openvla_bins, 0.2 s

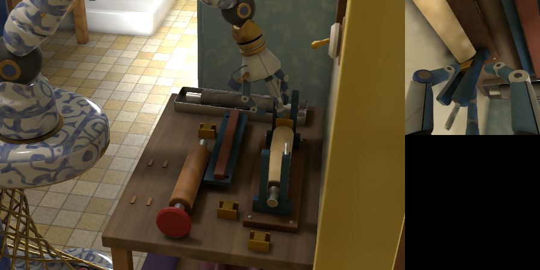R 167 -64 1416, 36 82 44, -27 -36 89, 50, tips 0 -33 147, 28 16 147, -29 16 146. Base. Camera 840, 0 -84 -55

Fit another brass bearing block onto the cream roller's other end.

127 99 108 128 128 128 89 128 128 128 128 128 128 128 128 128 128 128 128
